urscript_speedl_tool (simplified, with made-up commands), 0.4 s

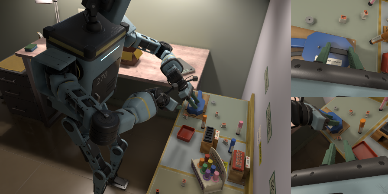R 161 766 966, 60 64 48, 62 1 -79, 23. L 289 856 1094, 63 74 -23, -35 0 -94, 46. Base. Camera 1770, 0 59 80, 100 0 0

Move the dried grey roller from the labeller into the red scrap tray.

right: speedl(in_tool([0.000, 0.000, 0.000, 0.00, 0.00, 0.00]), a=5)
right: rq_move(202)
left: speedl(in_tool([0.010, 0.000, -0.011, 0.00, 0.00, 0.00]), a=5)
left: rq_move(173)
set_base([0.000, 0.000, 0.000])
